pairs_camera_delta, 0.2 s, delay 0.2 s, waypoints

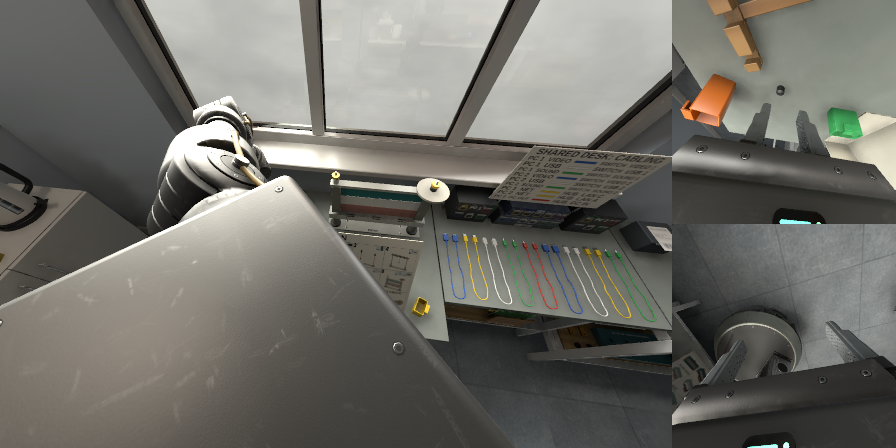R 239 855 582, 0 55 83, -17 82 -55, 110. L -316 20 923, -7 88 47, 99 13 -9, 37. Base. Head 55 57. Camera 1610, 0 -55 -84

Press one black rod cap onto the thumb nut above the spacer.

R: position x=+0 y=+1 z=+0 rotation rx=+0.0 ry=-0.2 rz=-0.2 | L: position x=-9 y=+22 z=+18 rotation rx=-1.0 ry=-1.2 rz=-1.0 | base forward=+0 left=+0 turn_left=+0.0
